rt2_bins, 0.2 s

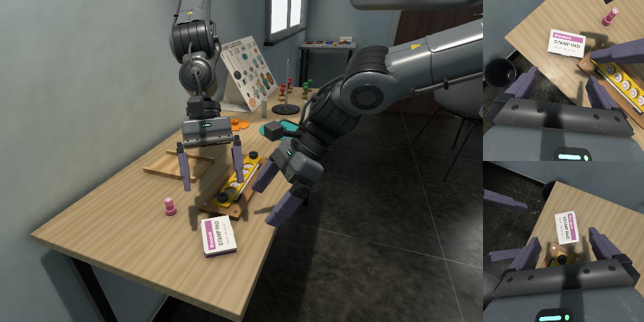R 577 -118 109, 31 48 -82, 84 -54 0, 94. L 523 -28 75, 48 -31 -82, -54 -84 0, 94. Base. Camera 836 235 408, -60 -62 -51, -71 71 -4

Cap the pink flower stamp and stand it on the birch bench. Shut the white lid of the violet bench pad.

1 128 128 128 128 128 128 1 128 128 128 128 128 128 0 128 128 128
